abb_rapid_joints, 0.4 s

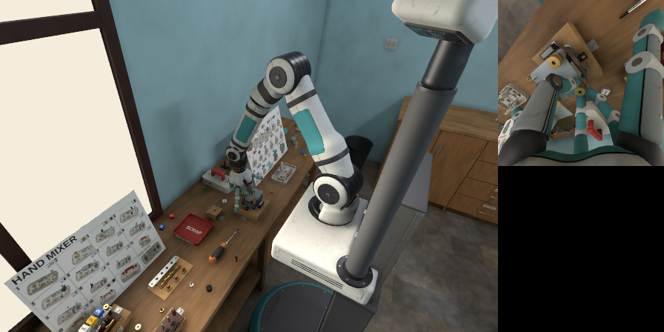R joints 10 31 124 -18 27 5, 467 -107 121, -4 -13 -99, 100 1 -4, 16, tips 0 -17 147, 109 -35 133, 10 11 148, -9 13 147, -110 -36 132. Torso joints 742. Base. Camera -21 662 958, 41 -69 -60, -85 -52 2
MoveAbsJ [10.1,31.1,123.9,-17.9,26.8,5.3], vmax, fine, tool0;
g_MoveTo 16.1;
Set_thumb [0.0,-17.4,146.8];
Set_index [108.6,-35.1,133.1];
Set_middle [9.6,11.4,147.5];
Set_ring [-9.0,12.9,146.9];
Set_little [-109.8,-36.0,131.9];
Set_torso [741.5];
Set_base [0.0,0.0,0.0];

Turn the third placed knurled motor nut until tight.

MoveAbsJ [12.6,33.5,119.0,-7.1,34.4,46.9], vmax, fine, tool0;
g_MoveTo 0.3;
Set_thumb [0.0,-4.3,141.3];
Set_index [103.5,-33.9,137.1];
Set_middle [3.7,4.5,141.6];
Set_ring [-4.4,4.4,142.2];
Set_little [-103.9,-33.5,136.8];
Set_base [0.0,0.2,0.0];
